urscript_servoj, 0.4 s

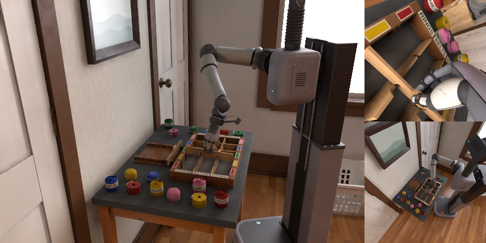R joints 100 26 48 123 -140 -45 59, 377 9 77, 7 -27 -96, 52 83 -19, 0, tips 12 30 106, 18 41 101, 4 45 105, -10 45 101. Torso joints 767. Base. Camera 659 1192 679, -12 -92 -36, -99 14 -2
servoj([1.7465, 0.4530, 0.8364, 2.1481, -2.4356, -0.7892, 1.0306])
rq_move(254)
set_thumb([0.012, 0.030, 0.106])
set_index([0.018, 0.041, 0.101])
set_middle([0.004, 0.045, 0.105])
set_ring([-0.010, 0.045, 0.101])
set_torso([0.767])
set_base([0.000, 0.000, 0.0000])

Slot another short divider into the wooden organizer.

servoj([1.7396, 0.4609, 0.8267, 2.1189, -2.3944, -0.7211, 1.0015])
rq_move(255)
set_thumb([0.015, 0.048, 0.099])
set_index([0.016, 0.029, 0.093])
set_middle([0.004, 0.044, 0.104])
set_ring([-0.010, 0.043, 0.101])
set_base([0.000, 0.000, -0.0001])
